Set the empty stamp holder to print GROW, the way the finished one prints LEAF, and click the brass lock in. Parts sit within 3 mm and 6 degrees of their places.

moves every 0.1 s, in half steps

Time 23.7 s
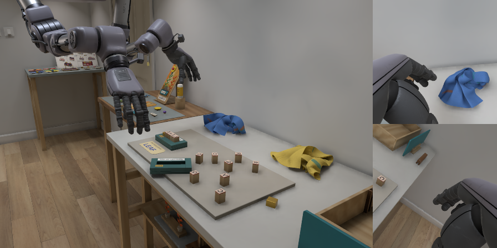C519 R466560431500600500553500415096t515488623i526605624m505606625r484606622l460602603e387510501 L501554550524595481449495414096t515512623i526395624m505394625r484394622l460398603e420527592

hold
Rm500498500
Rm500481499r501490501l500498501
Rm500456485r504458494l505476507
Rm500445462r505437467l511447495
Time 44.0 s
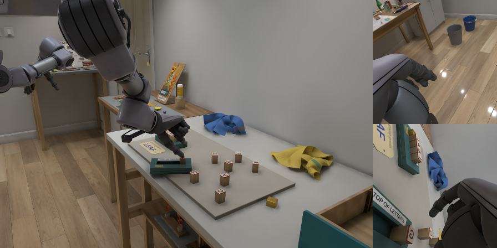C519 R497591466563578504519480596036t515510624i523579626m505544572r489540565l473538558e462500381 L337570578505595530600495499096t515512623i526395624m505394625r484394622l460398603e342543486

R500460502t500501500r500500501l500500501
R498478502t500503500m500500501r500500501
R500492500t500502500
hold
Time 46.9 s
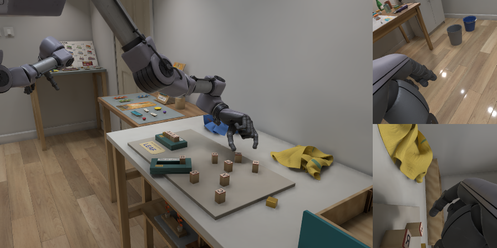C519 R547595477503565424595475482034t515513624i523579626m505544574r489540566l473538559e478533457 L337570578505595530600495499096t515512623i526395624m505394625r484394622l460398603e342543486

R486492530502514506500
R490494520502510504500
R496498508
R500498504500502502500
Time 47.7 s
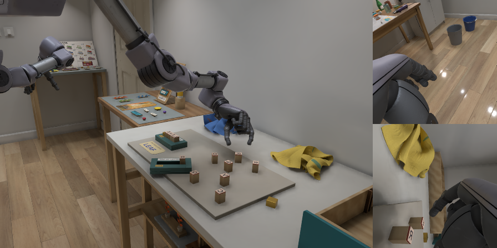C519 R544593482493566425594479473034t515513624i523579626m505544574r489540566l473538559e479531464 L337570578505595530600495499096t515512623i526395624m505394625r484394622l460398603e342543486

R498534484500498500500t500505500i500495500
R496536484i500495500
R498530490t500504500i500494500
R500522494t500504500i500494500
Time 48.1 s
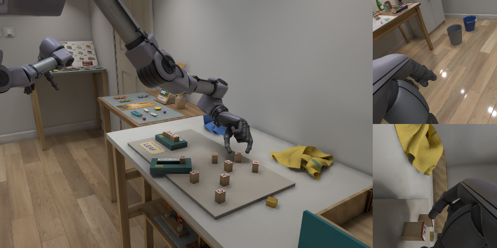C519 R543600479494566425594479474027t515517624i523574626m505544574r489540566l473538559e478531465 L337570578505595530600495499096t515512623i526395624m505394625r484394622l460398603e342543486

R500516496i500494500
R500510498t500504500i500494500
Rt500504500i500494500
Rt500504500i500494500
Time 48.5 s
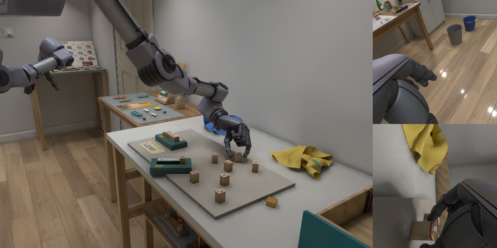C519 R543603478494566425594479474020t515521624i522567626m505544574r489540566l473538559e479531466 L337570578505595530600495499096t515512623i526395624m505394625r484394622l460398603e342543486

Rt500504500i500494500
R500500500t500504500i500493500
Rt500504500i500493499
Rt500505500i500493499
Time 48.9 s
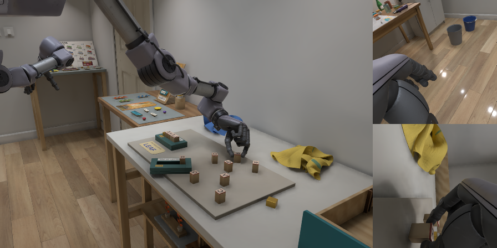C519 R543603478494566425594479474011t515525624i521559626m505544574r489540566l473538559e479531466 L337570578505595530600495499096t515512623i526395624m505394625r484394622l460398603e342543486

Rt500505499i499494498
Rt501512497i499488495m500500498r500500498l500500498
Rt502519494i498481491m500500497r500500497
Rt503521493i499481491m500500497l500500497
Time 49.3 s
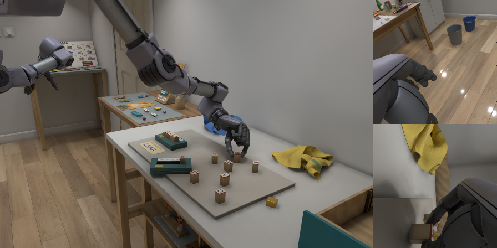C519 R543603479494566425594479474009t514526624i521557625m505544572r489540564l473538558e479531466 L337570578505595530600495499096t515512623i526395624m505394625r484394622l460398603e342543486

R500498500t503521494i498480492m500500497r500500497
R498488500500498500500t504521494m500500497r500500497l500500498
R498474500500496500500m500500497l500500498
R494456498498488500500t505521494m500500497r500500497l500500498
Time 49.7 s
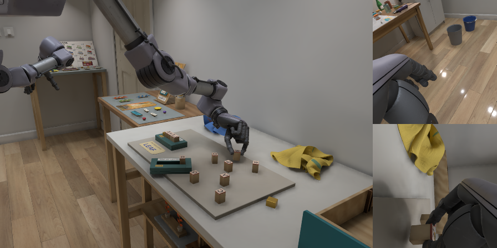C519 R543600479495566425595479476008t513527624i521557626m505544568r489540561l473538555e478532463 L337570578505595530600495499096t515512623i526395624m505394625r484394622l460398603e342543486

R488444496496478500500
R478454494496470500500i498480491m500500497r500501497l500501498
R470472492494464500500
R464488491494462502500t505521494m500500497r500501498l500501498
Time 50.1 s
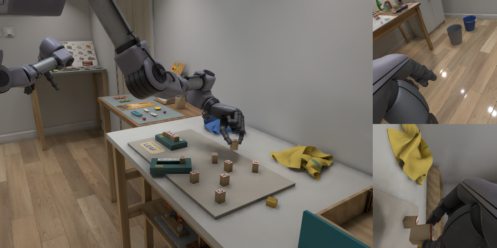C519 R540591478509564424597478493008t513527624i521557626m505544566r488541558l473538553e472536446 L337570578505595530600495499096t515512623i526395624m505394625r484394622l460398603e342543486

R458498489494462502500
R452500487496464502500
R446502485496464502500t506521494m500501499r500501499l500501499
R440502483494462502500
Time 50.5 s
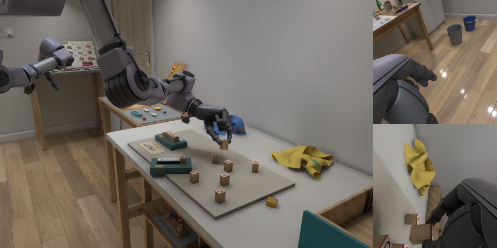C519 R530590475532562428595480525009t514527624i521557626m505544563r488542556l473539551e462537430 L337570578505595530600495499096t515512623i526395624m505394625r484394622l460398603e342543486

R434502481494464502500
R432502481496464502500
R434500481496464502500
R434500481496462504500
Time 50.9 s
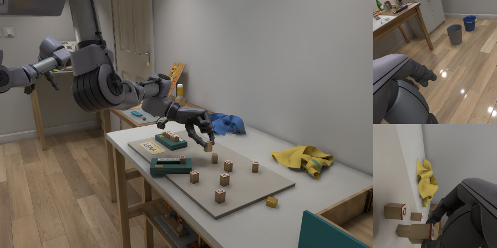C519 R516590472550560437584483551009t515527624i521557626m505545563r488542556l472540551e449535414 L337570578505595530600495499096t515512623i526395624m505394625r484394622l460398603e342543486

R440502481496462504500
R444502481496462504500
R450500483496464504500
R454500485496464504500
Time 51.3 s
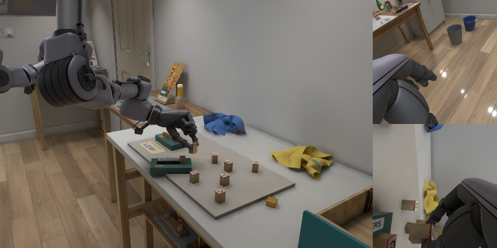C519 R504590469564560452566488574009t515527624i521557626m505545563r488542556l472540551e439528400 L337570578505595530600495499096t515512623i526395624m505394625r484394622l460398603e342543486

R458500485496464504500
R464500487496464506500
R470500488496464506500
R474500490496464506500
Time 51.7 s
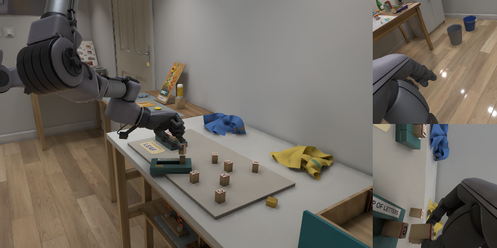C519 R496590466573561469544492590009t515527624i521557626m505545563r488542556l472540551e438518389 L337570578505595530600495499096t515512623i526395624m505394625r484394622l460398603e342543486

R478502490496464506500
R482502492498466506500
R486504494498472506500
R492504496498480506500
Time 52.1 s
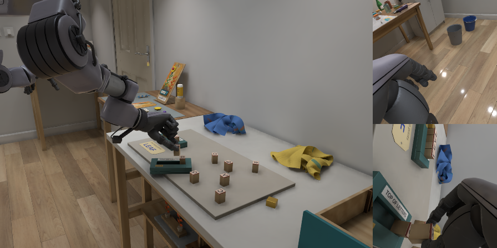C519 R492590465576563487520496598009t515527624i521557626m505545563r488542556l472540551e444509382 L337570578505595530600495499096t515512623i526395624m505394625r484394622l460398603e342543486

R496504496498488504500
R498502498500494502500
R498502500500498500500
hold
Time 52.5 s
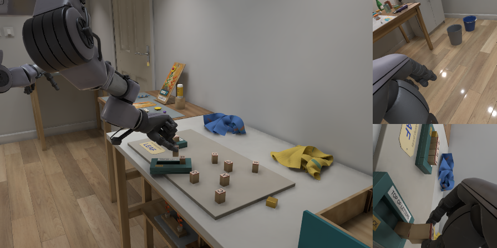C519 R491591465576565491514497599009t515527624i521557626m505545563r488542556l472540551e447507381 L337570578505595530600495499096t515512623i526395624m505394625r484394622l460398603e342543486

hold
hold
R502502504502498502500
R504504508502496504500
R504504506502498506500
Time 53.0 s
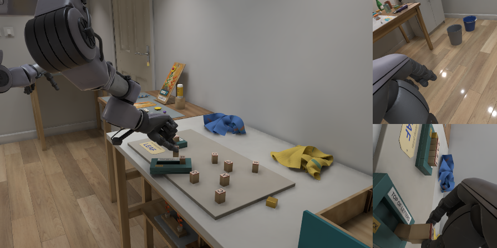C519 R491591466575565492513497599009t515527624i521557626m505545563r488542556l472540551e448507381 L337570578505595530600495499096t515512623i526395624m505394625r484394622l460398603e342543486

R502508504
R500510502
R500512500
R500512500
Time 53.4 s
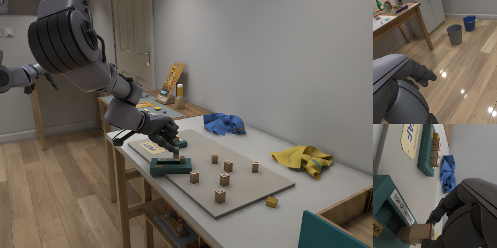C519 R492594466574567493513496599009t515527624i521557626m505545563r488542556l472540551e448508382 L337570578505595530600495499096t515512623i526395624m505394625r484394622l460398603e342543486

R500512500
R500510500
R500510500
R500512500500498500500
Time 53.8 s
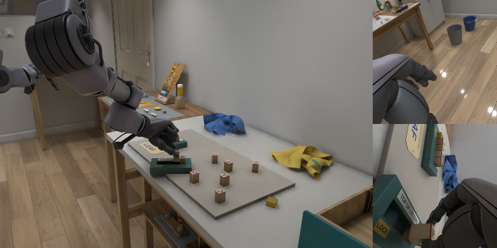C519 R492596466574567493513496599009t515527624i521557626m505545563r488542556l472540551e446510383 L337570578505595530600495499096t515512623i526395624m505394625r484394622l460398603e342543486

R500512500
R500508502
R500504506
R500502506502500500500
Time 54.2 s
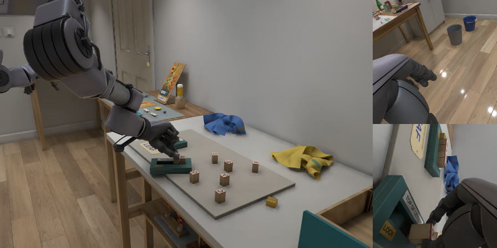C519 R492598467574567493512496599009t515527624i521557626m505545563r488542556l472540551e445511384 L337570578505595530600495499096t515512623i526395624m505394625r484394622l460398603e342543486

R500502504504500500500
R500502502508500500500
R500502500512500500500
R500502496516500500500
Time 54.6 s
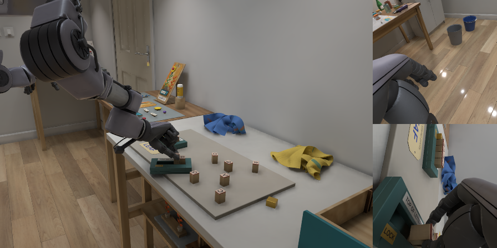C519 R492598467574567497512491599009t514527624i521557626m505545563r488542556l472540551e443512384 L337570578505595530600495499096t515512623i526395624m505394625r484394622l460398603e342543486

R500504494518500500500
R502506494518500500500
R502506494514500500500
R502504496508500500500
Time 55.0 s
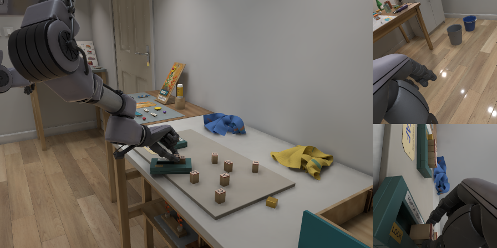C519 R492600466573568505512479597009t514527624i521557626m505545563r488542556l472540551e438512384 L337570578505595530600495499096t515512623i526395624m505394625r484394622l460398603e342543486

R504504498
hold
hold
hold
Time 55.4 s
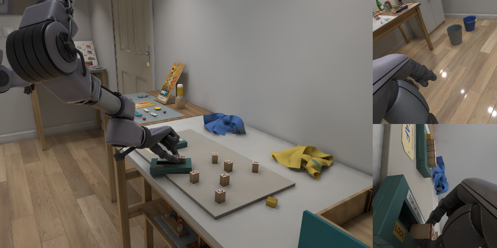C519 R492600466573568506513478597009t515527624i521557626m505545563r488542556l472540551e438512384 L337570578505595530600495499096t515512623i526395624m505394625r484394622l460398603e342543486

hold
R502502500t504514497i499487495
R504502500t501503499i500497499
Rt500499500i500501500
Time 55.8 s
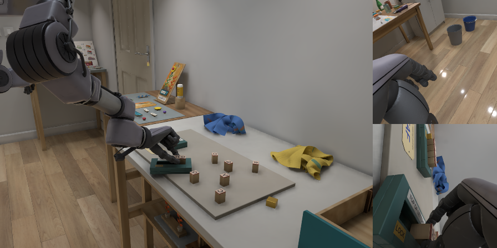C519 R493600466573568506513478597011t515525624i521558626m505545563r488542556l472540551e438513384 L337570578505595530600495499096t515512623i526395624m505394625r484394622l460398603e342543486

hold
Ri500501500
Rt500499500
Rt500497500i500503500
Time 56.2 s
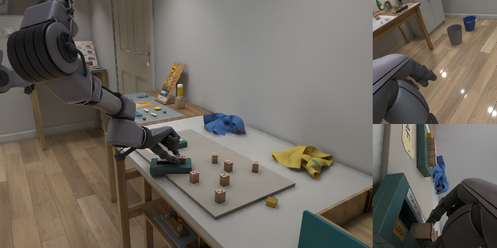C519 R493600466574568506513478597013t515524624i522560626m505545563r488542556l472540551e438513384 L337570578505595530600495499096t515512623i526395624m505394625r484394622l460398603e342543486

R500498500t500493500i501510499m500499504r500499504l500499503
R500490500t500492500i501513499m500499506r500499505l501498505
R500480500t500491500i501514500m500500506r500499505l501498505
R500460500t500491500i501512500m500500506r500499505l500499505
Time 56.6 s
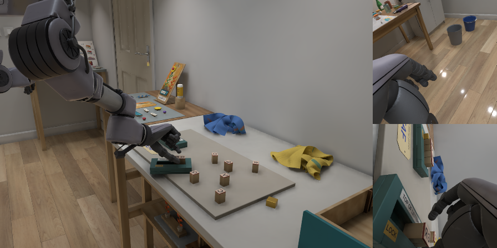C519 R493597466574567506513478597029t515515624i523574626m505544569r488541561l473537556e439511383 L337570578505595530600495499096t515512623i526395624m505394625r484394622l460398603e342543486

R500444500t500493500i501508500m500500505r500499505l500500504
R500448498t500497500m500499504r500499504
R500460500
R500478502t500502500m500500501
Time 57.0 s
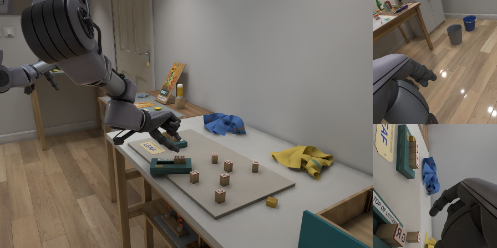C519 R493588466573568506513478597036t515510624i523580626m505543573r489540566l473538559e448503378 L337570578505595530600495499096t515512623i526395624m505394625r484394622l460398603e342543486

Rm500500501
Rt500502500
hold
hold
R510506504
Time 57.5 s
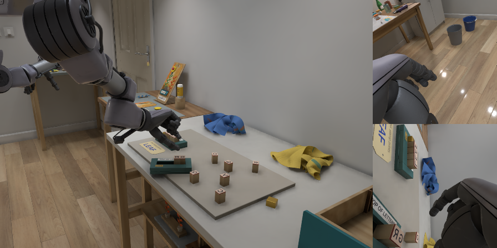C519 R493587466573568506513478597034t515512624i523580626m505543574r489540566l473538559e449502378 L337570578505595530600495499096t515512623i526395624m505394625r484394622l460398603e342543486

R538520517
R572530531498498498500
R599530540
R609522540498500498500
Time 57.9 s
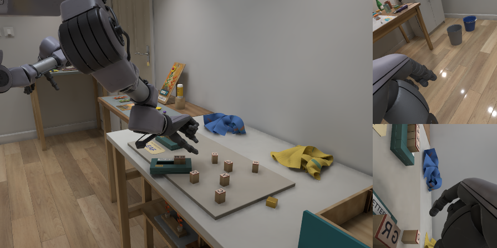C519 R510593473574567506511478597034t515512624i523580626m505543574r489540566l473538559e460508385 L337570578505595530600495499096t515512623i526395624m505394625r484394622l460398603e342543486

R589508531500502498500
R552502519500502498500
R516502506
hold
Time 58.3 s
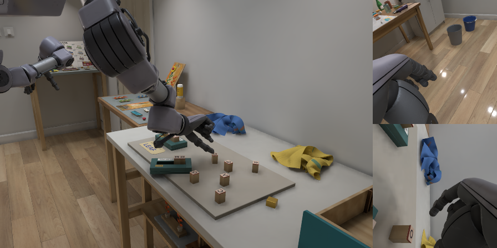C519 R520594476575566505512478597034t515512624i523580626m505543574r489540566l473538559e468510391 L337570578505595530600495499096t515512623i526395624m505394625r484394622l460398603e342543486

hold
R506516500i500499500
R514532500t500504500i499496500
R514536500500498500500i499495500
